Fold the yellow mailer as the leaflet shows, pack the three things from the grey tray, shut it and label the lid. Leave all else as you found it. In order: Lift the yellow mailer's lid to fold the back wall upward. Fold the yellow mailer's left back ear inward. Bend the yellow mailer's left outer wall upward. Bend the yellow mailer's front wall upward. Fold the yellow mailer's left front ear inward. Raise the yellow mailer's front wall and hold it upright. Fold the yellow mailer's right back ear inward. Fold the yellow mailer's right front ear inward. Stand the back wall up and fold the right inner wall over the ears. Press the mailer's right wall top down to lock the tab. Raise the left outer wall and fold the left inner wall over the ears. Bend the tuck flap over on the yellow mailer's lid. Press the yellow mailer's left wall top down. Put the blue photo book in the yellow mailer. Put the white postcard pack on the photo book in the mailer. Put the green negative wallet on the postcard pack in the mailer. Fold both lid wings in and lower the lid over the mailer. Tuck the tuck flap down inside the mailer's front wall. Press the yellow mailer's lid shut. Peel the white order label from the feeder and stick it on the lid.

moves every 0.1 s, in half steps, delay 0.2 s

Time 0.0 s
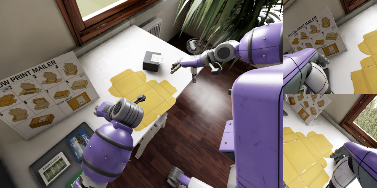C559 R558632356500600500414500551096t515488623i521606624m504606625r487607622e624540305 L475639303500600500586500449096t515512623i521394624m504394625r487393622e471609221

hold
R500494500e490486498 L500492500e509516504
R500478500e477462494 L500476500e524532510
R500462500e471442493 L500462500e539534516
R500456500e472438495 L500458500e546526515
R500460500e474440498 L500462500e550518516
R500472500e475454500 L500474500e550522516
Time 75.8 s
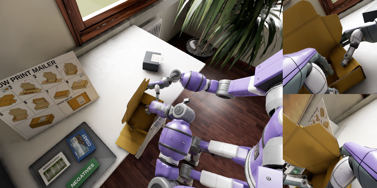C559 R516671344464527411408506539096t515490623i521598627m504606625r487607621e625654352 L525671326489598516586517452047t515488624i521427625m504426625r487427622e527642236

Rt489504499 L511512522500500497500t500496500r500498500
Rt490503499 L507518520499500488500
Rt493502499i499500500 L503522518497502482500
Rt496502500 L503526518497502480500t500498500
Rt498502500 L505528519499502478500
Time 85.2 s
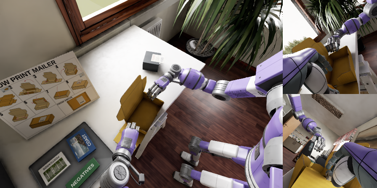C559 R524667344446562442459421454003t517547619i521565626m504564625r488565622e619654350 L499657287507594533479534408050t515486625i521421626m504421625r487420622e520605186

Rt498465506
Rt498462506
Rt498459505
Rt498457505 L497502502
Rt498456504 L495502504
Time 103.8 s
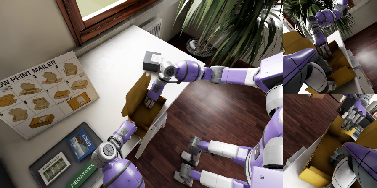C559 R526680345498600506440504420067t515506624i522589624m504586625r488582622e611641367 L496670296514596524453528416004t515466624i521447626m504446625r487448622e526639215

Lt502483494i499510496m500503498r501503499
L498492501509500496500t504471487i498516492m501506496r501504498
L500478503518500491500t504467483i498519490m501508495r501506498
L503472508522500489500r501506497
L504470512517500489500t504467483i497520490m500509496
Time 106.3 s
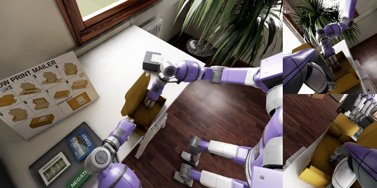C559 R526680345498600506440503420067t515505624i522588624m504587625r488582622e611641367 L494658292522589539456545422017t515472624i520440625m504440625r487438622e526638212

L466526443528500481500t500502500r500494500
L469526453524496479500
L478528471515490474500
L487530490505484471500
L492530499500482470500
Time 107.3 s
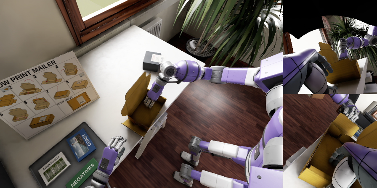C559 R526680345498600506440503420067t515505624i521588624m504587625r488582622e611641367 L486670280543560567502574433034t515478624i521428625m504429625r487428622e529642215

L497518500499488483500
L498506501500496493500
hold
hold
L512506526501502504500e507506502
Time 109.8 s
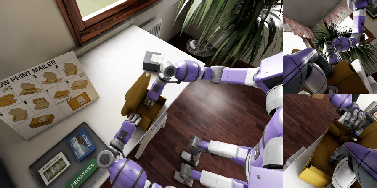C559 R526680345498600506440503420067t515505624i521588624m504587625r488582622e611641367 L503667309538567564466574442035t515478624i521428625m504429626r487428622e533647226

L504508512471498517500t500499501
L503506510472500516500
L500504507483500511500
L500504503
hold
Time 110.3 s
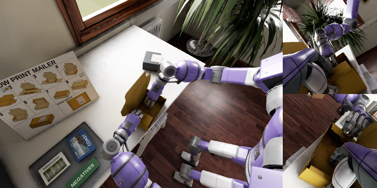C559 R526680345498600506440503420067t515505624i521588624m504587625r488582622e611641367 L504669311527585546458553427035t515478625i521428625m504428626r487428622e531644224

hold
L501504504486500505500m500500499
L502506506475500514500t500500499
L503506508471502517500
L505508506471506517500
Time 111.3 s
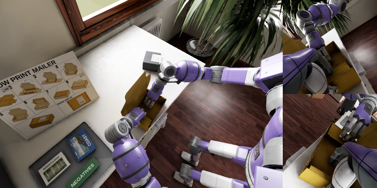C559 R526680345498600506440503420067t515505624i521588624m504587625r488582622e611641367 L505672312507599511446513417035t515478624i521428625m504428624r487428622e524638227

L502522503473504518500t500500501i499500500m500501500r500499500
L500514503481502512500r500499500
Lt500501500m500501500
hold
Li501500500
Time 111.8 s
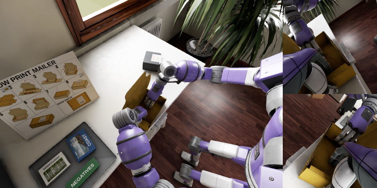C559 R526680345498600506440503420067t515505624i521588624m504587625r488582622e611641367 L505676311495600492443491418035t515478625i520428625m504428625r487428622e521636232

L497504500t500497500r500503500
L496504498502500499500t500495500m500499500r500505500
L495504496503500498500m500499500r500505500
L495504496505500496500t500496500m500501500r500505500
L495504496505500496500t500499500m500501500r500501500
L494502495505500496500t500494498i500505499m500502499r500502499
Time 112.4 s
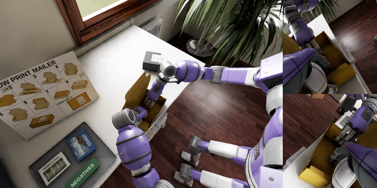C559 R526680345498600506440503420067t515505624i521588624m504587625r488582622e611641367 L505676311497600494443493418031t515474624i521427625m504427625r487432622e522636231

L494502495505500496500r500501499
L494502495505500496500m500503499r500503499
L494502495505500496500i499505499m500502500
L494502495503500498500t500497500m500502500
L494502495503500498500t500497500r500501500
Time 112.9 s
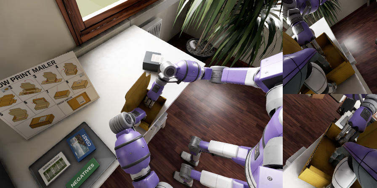C559 R526680345498600506440503420067t515506624i521588624m504587625r488582622e611641367 L504676310500600499442499418025t515469623i521429625m504429625r487432622e522637229

hold
Lt500498500i500504500r500502500
Lt500497499i500505499m500502499
Lt500496499i500506499m500503500
L497500500502500499500t500495499i500507499r501503499
L497500500505500496500t501494499i500507499m500503500
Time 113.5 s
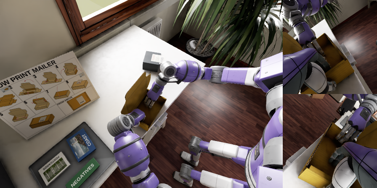C559 R526680345498600506440503420067t515506624i521588624m504587625r488582622e611641367 L504676309501600501442502418020t516465623i521430625m504430624r487433622e522637229

L496500498506498495500t501492498i500508498m500504499
L496500498508498494500t501491497i500510498m500505499
L496498498510500493500t501490497
L496498498510500493500t501489496i499510497r500503499
L497498500510500493500t501487495i499511497m500505498
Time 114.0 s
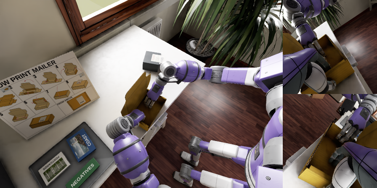C559 R526680345498600506440503420067t515505624i521588624m504587625r488582622e611641367 L504676309505600506443508418017t516464623i521432625m504432625r488434622e523638227

L497498500510500493500t501486495
L497496500511500494500t501485495i500512497m500506498
L497496500511500494500t502484494
L497496500508500494500t502482493i500512496
L497498500505500496500t502481492i500513496m501506498
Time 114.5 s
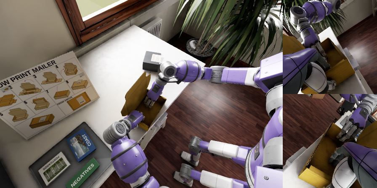C559 R526680345498600506440503420067t515505624i521588624m504587625r488582622e611641367 L503676309511598515443519420015t516464623i521434625m504434625r488435621e525639226

Lt502480492r500502500
Lt502479491i499514496
Lt502478491m500506498r500503499
L498498501502500499500t502477490i499515496m500507498
L497498500505500496500t502475489i499516495r500503499
L497496500510500493500t503474488i499517494m500508497
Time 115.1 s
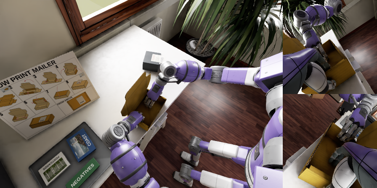C559 R526680345498600506440503420067t515505624i521588624m504587625r488582622e611641367 L503676309513597518444523420014t516464623i521434625m504434625r488435621e525640226

L496496498511500492500t503473488i499518494m500509497
L496496498511500492500t503472487i500519494r500503499
L497496500508500494500
Lt503470486i500520493m501510496r500504499
Lt503470484i499520492
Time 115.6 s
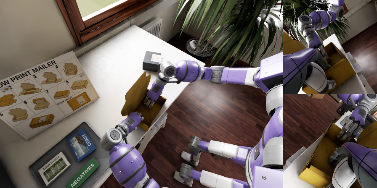C559 R526680345498600506440503420067t515505624i522588624m504587625r488582622e611641367 L503676309519595526445532423013t516463623i521435626m504435626r487435621e526641226

hold
hold
L497496500505500496500
L497494500510498493500
L497494500513498490500
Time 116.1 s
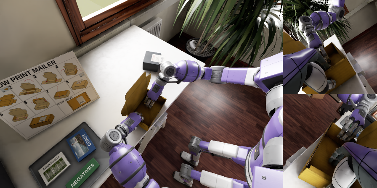C559 R526680345498600506440503420067t515505624i521588624m504587625r488582622e611641367 L503676309520594527446533423013t516463623i521435626m505435625r487436621e526641226

L499494498513500490500
hold
hold
hold
L501496504490500507500t502484494i500510497m500505498r500502499
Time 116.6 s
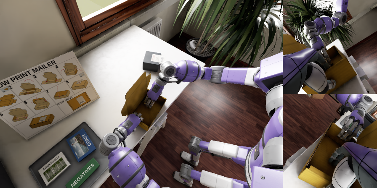C559 R526680345498600506440503420067t515505624i522588624m504587625r488582622e611641367 L503675309524591534448541425013t516463623i521435626m505435625r487435622e527642226

L502498509481500515500t500499500i500499500m500499500r500499500
L503500510475500519500t500501500
L504508509473500518500i500498500m500498500r500497500
L503514508472500519500t499499499i500498500m500498500r500497500
L505516506472500519500t499499499i500497500m500497500r500497500
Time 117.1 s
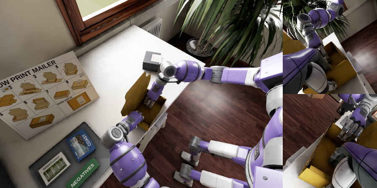C559 R526680345498600506440503420067t515505624i521588624m504587625r488582622e611641367 L503675310513598518444522420019t516468624i521433626m505434626r487434622e525639227

L505518506472500519500t499505500i500497500m500496500
L503518508473500518500t499506500m500496499
L501510504484500512500t499507500i500499499
Lt500504500m499500500
Lt500501501m499502501
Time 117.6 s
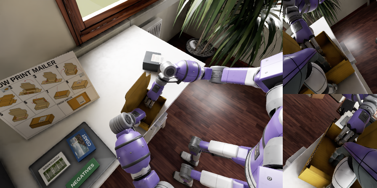C559 R526680345498600506440503420067t515506624i521588624m504587625r488582622e611641367 L504679311497600496442495418031t515474624i521428626m505428625r487431622e522637231

L497502500i500501500m500503501r501500500
Li500502500m500503500
Lt500499500m500503499
L497502500i500502500m500503499
hold
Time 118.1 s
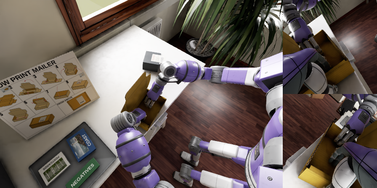C559 R526680345498600506440503420067t515506624i521588624m504587625r488582622e611641367 L504679311497600496442495418031t515475625i521429625m504430626r488431622e522637231

L497502500
Lm500503499
Li499502500
hold
L497502500t500495500i500499500m500501500r500505500
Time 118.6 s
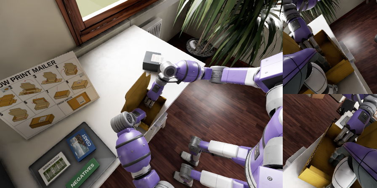C559 R526680345498600506440503420067t515506624i521588624m504587625r488582622e611641367 L504679311497600496442495418029t515475624i521430625m504431625r488431622e522637231

L496502498500500497500m500499500
L496502498502500496500t500495500r500505500
L496500498503500498500t500496500r500500499
L496502495t500496500r500500499
L496502495503500498500t500496500
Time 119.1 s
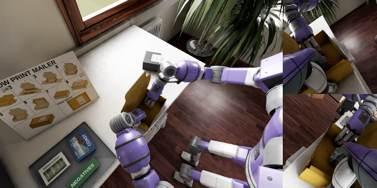C559 R526680345498600506440503420067t515506624i521588624m504587625r488582622e611641367 L504679310499600497442497418025t515469625i521429625m504430625r488433622e522637231

Lt500495500r500501500
L496502498503500498500t501494498i500504499m500503499
Lt502481493i500513498m500507498r500504499
Lt504470485i499520494m500511496r500507498
Lt504469484i499521494m501512496
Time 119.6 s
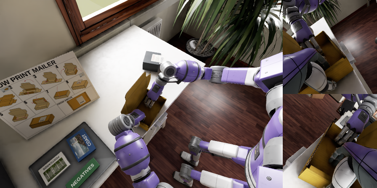C559 R526680345498600506440503420067t515506624i521588624m504587625r488582622e611641367 L503679310500600500442500419021t515465624i521429625m504429625r487431622e523637229

L497500500t504469484i499521493m501512496r501507498
Li500518494
Lt504472486i500515495m500507498r500504499
hold
Lt504474487i500512496m500504499
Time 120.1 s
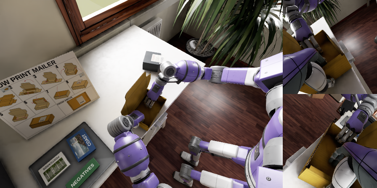C559 R526680345498600506440503420067t515505624i521588624m504587625r488582622e611641367 L503680308500600499442499418004t515458621i521438623m505438623r488439620e523637229

R508506507t501515500i499490501m500498500 L503498508500500500500i499513496m500505499
R513486518t502528497i499483500m500494500 L504502509497500502500t504473486
R513456520505506496500t503540492i499475498m500491499 L503504508495500504500i499515495m500506498r501502500
R505422514503516500500 L504504505
R498410501502524503500t503531490i500484496m500488498r500496500 Li500513495
R496412495501530504500t500490502i501509502m500497501r500494500 Lt504471485i500512496m500504499r500502500
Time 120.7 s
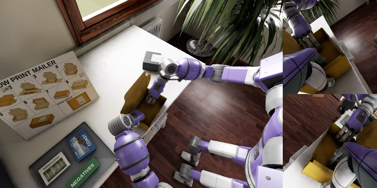C559 R529674349500600508437506422033t515525623i520568624m504580624r488582622e613638370 L503679309498600497442497418004t515458622i520439623m504439623r488439620e522637230

R497434492500526503500t499481504m500499502
R496464495t499477504
R497490500500504500500t500490501 Lt503472485i499515494m500507498r500504499
R500500500t501500500
Rt500504500
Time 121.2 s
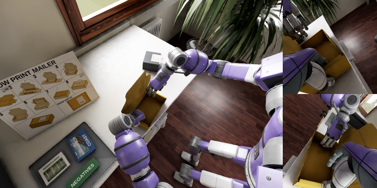C559 R528658348499600509424505435045t515515625i521574625m504575625r488576622e612636372 L503679309498600497442497418004t515457622i521438624m504438624r488439621e522637230

R500500500 L500500500r500505498
hold
hold
hold
hold
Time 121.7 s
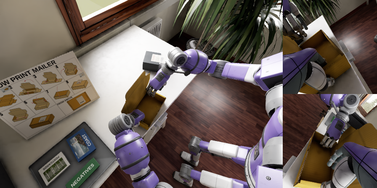C559 R528658348499600509424505435042t515518625i521575625m504575625r488576622e612636372 L503679309498600497442497418003t515457622i520438624m504438624r487440621e522637230

R496480498500514503500 L501502502
R492458493498530504500 L502504503
R490446490499536506500 Lt503473486i501516494r501506498
R490446490499536506500
R491446492499538506500
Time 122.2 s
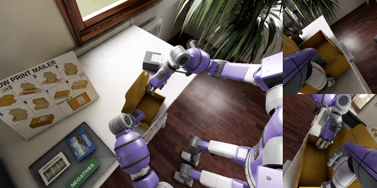C559 R527651347498600508414502449042t515518625i521575625m504575625r488576622e611636372 L503679310498600497442497418003t515457622i520438624m504439624r488440621e522637230

R491448492499536506500
R491446492499536506500
R490448490499536506500
R490448490499536506500
R492448489499534506500
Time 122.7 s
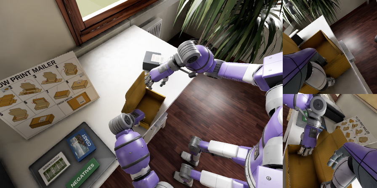C559 R524636345495599509402497481042t515518625i521575625m504575625r488576622e603634371 L503679310498600497442497418003t516457623i521438624m504439624r488441621e522637230

R491448492499534506500e454474499
R490450493498536504500e455462507
R485458496498536504500e458456511 Lt502474487m500506498r500506497
R480466503499536506500e463456511 L502504499
R473480511501536504500e469458509
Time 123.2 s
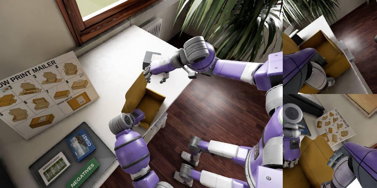C559 R521623343494599509401492513042t515518625i521575625m504575625r488576622e591627371 L503679310498600497442497418003t516457623i521438624m504439624r488441621e522637230

R466490518499536506500e475468504
R461498525499536506500e475478497
R459502526499536506500e473488488
R457504525499536506500
R458504524499532506500
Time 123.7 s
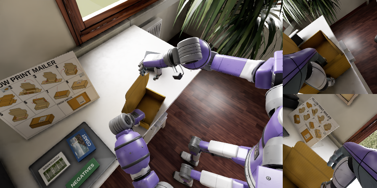C559 R512621348492599511412488545042t515518625i521575625m504575625r488576622e584619371 L503679310498600497442497418003t515457623i521438624m504439624r487441620e522637230

R475502517501520504500
R492500506501508502500
Lr501507497
hold
R500504500t500504500i500498501m500497500r500497500
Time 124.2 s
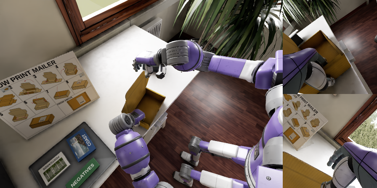C559 R507621351492599512420486559042t515518625i521575625m504575625r488576622e580618369 L503679310498600497442497418003t515457623i521438624m504439624r487441620e523637230

R498516501500498500500t500506500i500496501m500495500r500495500
R497528502500496500500t500506500i500495500m500495500r500495500
R496536505500496500500t500506500i500493500m500495500r500495500
R496536505500496500500t500506500i500493500m500495500r500495500
R498536504500496500500t500505500i500494500m500495500r500495500
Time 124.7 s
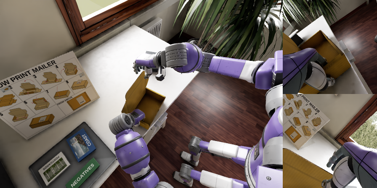C559 R506626352492599512419486557030t515525625i521569626m504569626r488570622e583621369 L503679310498600497442497418003t516457623i521438624m504439624r488441620e523637230

R500534503501496502500t500506500i500493500m500494500r500495500
R501524502508498511500t500505500i500493500m500494500r500494500 Lt501475487r501507496
R503510498517500522500t500506500i500493500m500494500r500494500
R505504496523502527500t500506500i500493500m500494500r500494500
R505504496523502527500t500506500i500493500m500494500r500494500
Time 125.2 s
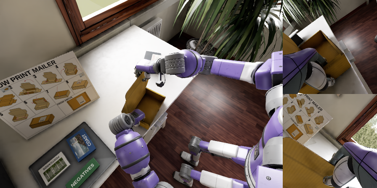C559 R506633353484597518419476554011t515533625i521558626m504560626r488561622e589626370 L503679310498600497442497418003t515457623i521438624m504439624r488441620e523637230

R505504496523502527500t500506499i500494499m500494499r500494500e528512507
R505506496522502526500t500502499i500497499m500494499r500499499
R503508498521502527500t501516494i499490496m500497498r500497499
R502510499522500529500t503529487i498484493m501495496r500496498
R498512501522500529500t505538480i498479490m501492495r501495498
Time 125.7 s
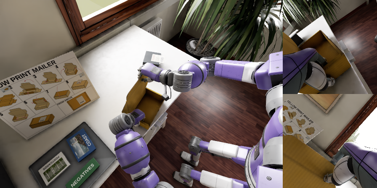C559 R506633352461584538430446547002t515536625i521552626m504553625r487557622e596630371 L503679310498600497442497418003t515457623i521438624m504439624r488441620e523637230

R497514502520500530500r501494498
R496514505520502530500t505535482e523516497
R495516504520502530500m500491495r501494497e520514497
R494518505520500530500r501493497
R490522507519500528500
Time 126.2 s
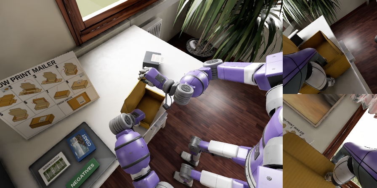C559 R505634353442563552448422535000t515539624i521551625m504554625r488557622e602635370 L503679310498600497442497418003t515457623i521438624m504439624r488441619e523637230

R476530515515500519500
R461540525508502511500
R455550527
R459556526500502500500t504531483i498478489m502489494e480504487 Lt500475488
R475544517
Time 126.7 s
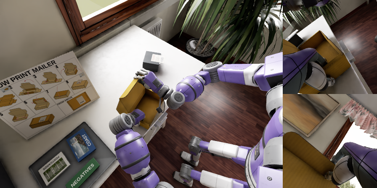C559 R498639357432546558462411525000t515542623i521553626m503555625r488557622e602637367 L503679310498600497442497418003t515457623i521438624m504439624r488441619e523637230

hold
hold
hold
R498500501500500500500
hold
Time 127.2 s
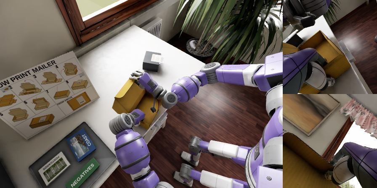C559 R495643359432545558462411525000t516542623i522553626m505555624r488555621e600637367 L503679310498600497442497418004t515457623i521438624m504439624r488441619e523637230

hold
hold
R500500500500500500500
hold
hold
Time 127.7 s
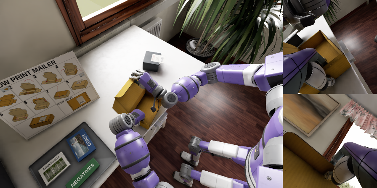C559 R495642359431544558463410524000t516541624i522552626m505554624r488555621e600637367 L503679310498600497442497418004t515457623i521438624m504439624r488441619e523637230

hold
hold
R500500500500500500500
hold
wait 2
Rt503528486i497480490m500491496
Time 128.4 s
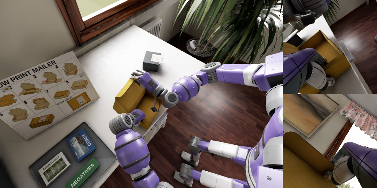C559 R495641358431543558463410523000t516541624i522552626m505554624r488555622e601637367 L503679310498600497442497418004t515457623i521438624m504439624r488441619e523637230

Rt501513495i499491496m500496498r500498499
Rt500499500i500501500m500501500r500501500
Rr500501500
Rt500498500i500501500m500501500r500501500
Rt500498500i500501500m500501500r500501499
Rt500496500i500503499m500503499r500502499
Rt500489500i500511498m500510499r500509500 Lt499476488r501507496
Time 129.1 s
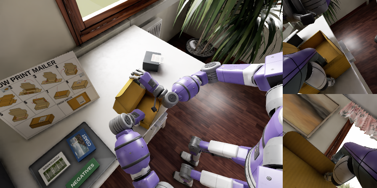C559 R495641358431543558463410523002t516539624i522555626m505557625r488559622e601637367 L503679310498600497442497418003t515457623i521438624m504439624r488441619e523637230

Rt500480500i500517499m499515499r500515499
R497504502t500473501i499522498m499517501r501513499
Rt500476500i498519498m499509501r500510500
Rt500482500i498509499r500503500 Lr500506497
Rt500491500i499501501
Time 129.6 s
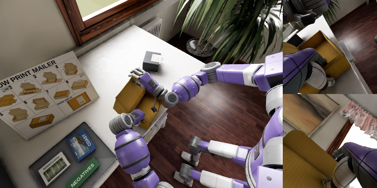C559 R495641358431543558463410523041t515519623i522576624m505575625r488575621e601637367 L503679310498600497442497418004t515457623i521438624m504439624r488441619e523637230

R509502496496502495500t500510500i500495502m500499500r500499500
R525502486494502495500t501526497i500488500m500495499r500498500
R539492478495500496500t503537492i500482498m500492498r500496500
R543476477498498497500t503530491i500484497m500493498r500496499
R547462477498498494500t499486503i501503501m500502501r500499500e519494515
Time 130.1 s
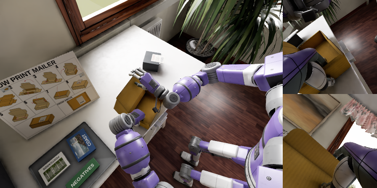C559 R499641356433547557461412526031t515528622i520574624m504572624r488576621e603638367 L503679310499600497442497418004t515457623i521438624m504439624r488441619e523637230

R551456474496500491500t498474507i501511502m500507502r500502501e514490515
R550462497491500484500r500503501e520482523
R546476531486500475500i500504501e532470536 L499502498
R541490557484500469500e541456547 L488502487501498502500
R537496565483500468500e543448550 L469502469501492502500
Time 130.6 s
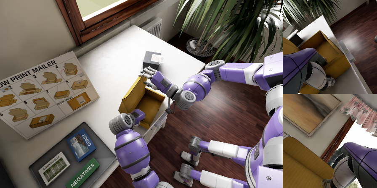C559 R512633353437556553452418530039t515521624i521575625m504575625r488575622e610634373 L503679310499600497442497418003t515457623i521438624m504439624r488441619e523637230

R534498567485498466500t500499500 L459502456500488500500
R532500569483498465500 L457502453500488500500
R530500570483500468500 L458502454500490500500
R532500571483500468500 L456502455500488500500
R532500569483498468500 L469502469
